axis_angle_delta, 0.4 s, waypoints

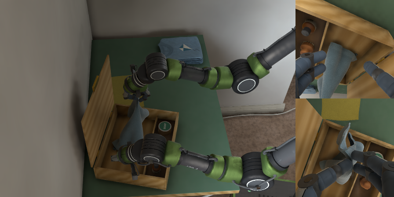R 725 -33 233, 12 -27 -95, -90 -44 1, 0, tips 0 3 140, 12 18 146, -12 20 146. L 696 197 165, 16 -44 -89, 95 32 1, 60, tips 0 39 145, 12 -38 147, -12 -38 147. Base. Camera 469 928 1349, 14 -65 -75, -98 -19 -1

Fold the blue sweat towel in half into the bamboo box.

right position: 1.2 1.5 5.4; rotation: -0.95 -0.30 0.13 6.3; thumb: 0.0 1.1 -0.6; index: 0.0 -1.8 -0.7; middle: 0.0 -1.4 -0.5
left position: -0.2 0.2 0.3; rotation: -0.89 -0.09 0.45 2.6; gripper: 6.0; thumb: 0.0 0.0 0.0; index: 0.0 0.0 0.0; middle: 0.0 0.0 0.0
base: 0.0 0.0 0.0
